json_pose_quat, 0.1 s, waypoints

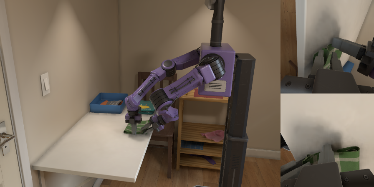R 501 88 796, -5 0 -100, 100 0 -5, 0. L 442 65 807, 81 0 -58, 58 0 81, 19. Base. Camera 149 1510 1526, 21 -93 -31, -98 -22 0
{"right": {"position": [0.501, 0.088, 0.796], "rotation": [0.017, -0.709, -0.705, 0.018], "gripper": 0.000}, "left": {"position": [0.442, 0.065, 0.807], "rotation": [0.324, 0.629, 0.630, 0.322], "gripper": 0.019}, "base": [0.000, 0.000, 0.000]}

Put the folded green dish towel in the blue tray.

{"right": {"position": [0.501, 0.088, 0.794], "rotation": [0.018, -0.708, -0.706, 0.018]}, "left": {"position": [0.447, 0.065, 0.807], "rotation": [0.323, 0.629, 0.630, 0.321], "gripper": 0.021}}
